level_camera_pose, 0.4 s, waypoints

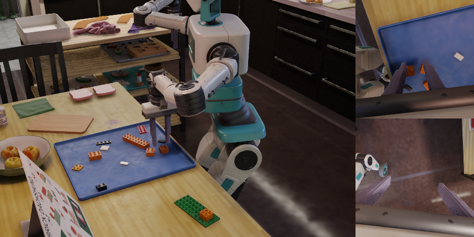R -30 705 2265, 0 100 0, -9 0 100, 128. L -79 840 1430, 0 100 -1, -92 0 -38, 43. Base. Camera 1682, -1 46 89, 100 2 0
R493676816500600500491500600128 L480710608500600499408500462043 B500500500

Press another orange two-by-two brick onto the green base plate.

L482717619500600500407500463043
